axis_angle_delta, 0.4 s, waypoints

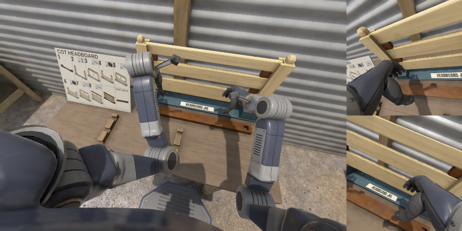R 540 -111 887, 14 34 -93, 99 4 16, 72, tips 15 3 124, 21 90 126, 4 90 125, -12 91 122, -27 93 108. L 525 185 928, 7 -20 -98, -89 -45 3, 72, tips 15 -3 124, 21 -90 125, 4 -90 125, -12 -91 122, -28 -92 108. Base. Camera 102 17 1379, 53 14 -84, 25 -97 0

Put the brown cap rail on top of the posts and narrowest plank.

right position: 0.2 -1.4 -11.9; rotation: 0.74 0.59 -0.33 5.6; gripper: 7.2; thumb: 0.0 0.0 0.0; index: 0.0 0.0 0.0; middle: 0.0 0.0 0.0; ring: 0.0 0.0 0.0; little: -0.1 0.0 0.1
left position: 1.2 -0.8 -15.2; rotation: -0.31 -0.34 -0.89 28.5; gripper: 7.3; thumb: 0.0 0.0 0.1; index: 0.0 0.0 0.0; middle: 0.0 0.0 0.0; ring: 0.0 0.0 0.0; little: 0.0 0.0 0.0
base: 0.0 0.0 0.0
